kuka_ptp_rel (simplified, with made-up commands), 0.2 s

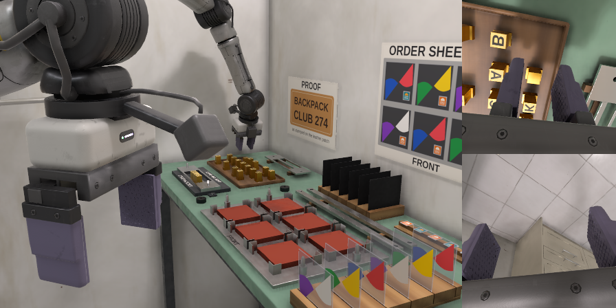R joints 5 47 4 105 50 -108 9, 410 -485 1170, 0 0 -100, 0 -100 0, 94. L joints 7 80 -78 73 73 -33 -38, 122 719 953, -23 25 -94, 74 67 0, 32. Torso joints 649. Base. Camera 626 -766 1326, -34 91 -25, 94 35 -2

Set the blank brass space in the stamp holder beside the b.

L: PTP_REL {A1 -0.07, A2 -0.30, A3 -0.02, A4 -0.25, A5 -0.13, A6 0.10, A7 0.11}
